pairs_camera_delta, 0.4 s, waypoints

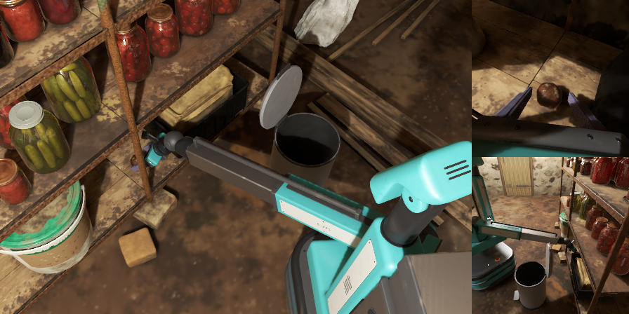R -381 5 1884, -60 23 76, 37 -77 52, 94. Camera 1760, 4 -55 -84

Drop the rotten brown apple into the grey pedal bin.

position x=-17 y=+7 z=+21 rotation rx=-0.1 ry=+0.1 rz=-0.5 grip=-6
